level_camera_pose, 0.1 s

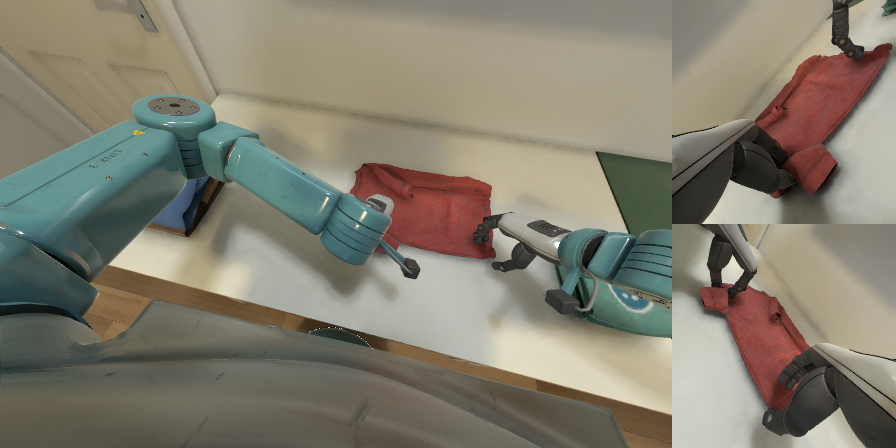R 304 416 160, 0 100 0, -24 0 97, 42, tips 15 19 124, 21 76 126, 4 75 125. L 80 436 213, 0 100 1, -41 1 -91, 0, tips 15 -38 125, 21 -52 126, 7 -51 125. Base. Head 12 62. Camera 452, 0 88 47, 100 0 0
R576604290500600500476500597042t500500500i500500500m500500500 L520609303500600501459501409000t500500500i500500500m500500500 B500500500 E500500

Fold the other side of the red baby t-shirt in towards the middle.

R576606290i500501500m500500499 L520610303500600501459500409000t504463481i498523488m498513493
